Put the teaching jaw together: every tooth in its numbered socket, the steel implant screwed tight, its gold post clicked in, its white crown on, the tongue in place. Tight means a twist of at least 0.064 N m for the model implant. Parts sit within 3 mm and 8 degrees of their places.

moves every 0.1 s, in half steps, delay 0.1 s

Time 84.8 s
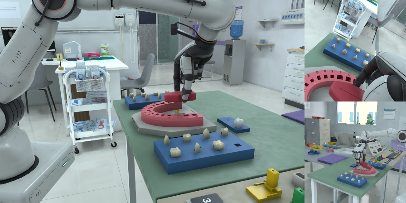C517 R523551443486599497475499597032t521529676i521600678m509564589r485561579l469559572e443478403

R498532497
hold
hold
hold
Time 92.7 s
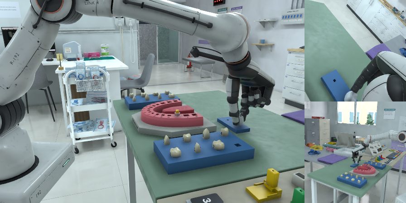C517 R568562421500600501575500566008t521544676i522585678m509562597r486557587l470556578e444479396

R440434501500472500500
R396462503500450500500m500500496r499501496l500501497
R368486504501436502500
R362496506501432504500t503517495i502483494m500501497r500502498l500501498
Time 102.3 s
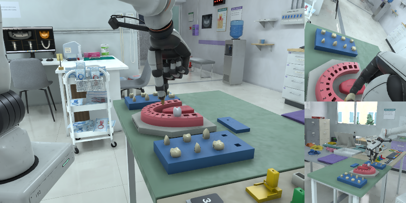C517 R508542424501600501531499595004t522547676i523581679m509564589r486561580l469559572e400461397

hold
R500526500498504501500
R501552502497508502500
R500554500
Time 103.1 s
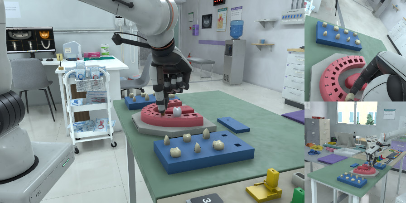C517 R508554424499600499534501594004t522547676i523581678m509564589r486561580l469559572e404461397

hold
hold
R496506498499500498500t502509498i501491497
Rt500499500i500499500
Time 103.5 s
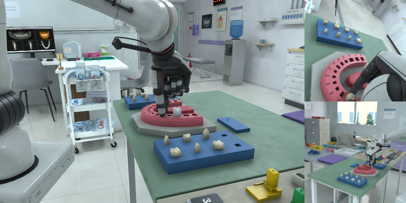C517 R509556424499600499534501594004t521547676i523581678m509564589r486561580l469559572e404461397

Ri500501500
Rt500498500i500501500
Rt500499500i500502500
Rt501498500i500503500
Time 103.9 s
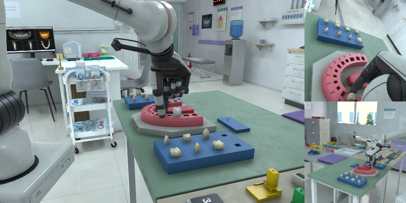C517 R508557424500600499534501594008t521544677i523583679m509564589r486561580l469559572e404461397

Rt501492500i499511499m500497504r500497504l500499502
Rt500489500i498516499m500499505r500496505l501497508
Rt500493500i499511500m500499510r500498508l500499506
Rt500498500i499504500m500500507r500499505l500499503
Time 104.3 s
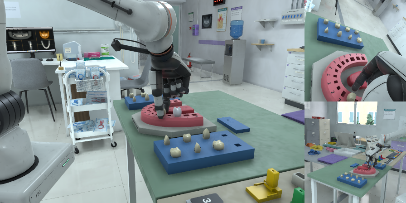C517 R508557424500600499534501594023t521536677i522596678m509563594r486558584l469557578e404461397

Rm500500504r500500503l500500502
Rt500501500m499500503r500500503l501500502
R500482500i500499500m499500503r500500503l501500502
R500452500m500500503r500500503l501500502
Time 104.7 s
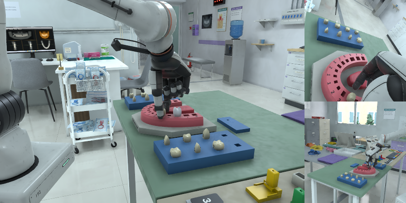C517 R508557424500600499534502594023t521535677i521598678m509562601r486557590l469557581e404461397

R514440482500514500500m500500503r500500503l500500502
R541454448500542500500m500500503r500500503l500500502
R564476420502564499500l500499502
R576492405502576499500
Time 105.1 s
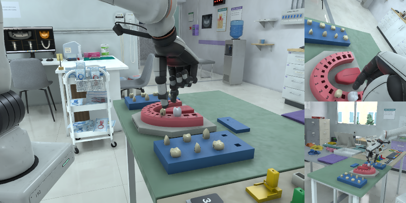C517 R514546417499600499553501585023t521536677i522598678m509562604r486557593l469556583e401461397

R579504403500580497500m500500501l501499501
R580510405499578496500
R565520421499564496500
R542538450498542494500
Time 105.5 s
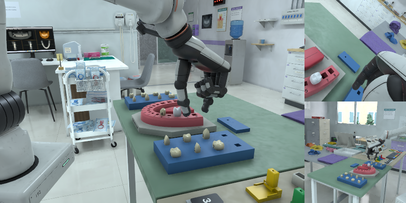C517 R532548397498600502590501543023t521536677i522598678m509561605r486557594l470555585e405462395

R520544474496522495500
R505526491
R499506498498502497500
hold
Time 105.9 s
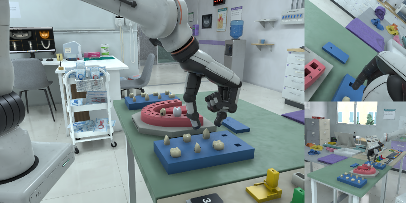C517 R536555391499600501596501529023t521536677i522598678m509561605r486557594l470555585e409462395

hold
R499508498t500505500i500495500
R499518498
R499522498t500505500i500495500
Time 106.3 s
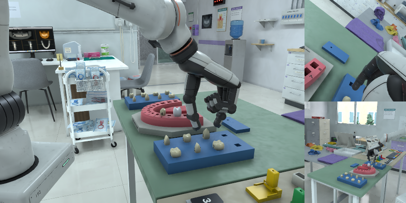C517 R536556391500600501596500529019t521538677i522595678m509561605r486557594l470555585e408462395

R497522500t500504500i500495500
R497522500499500498500t500504500i500495500
R500520500t500504500i500494500
R498510501t500504500i500494500
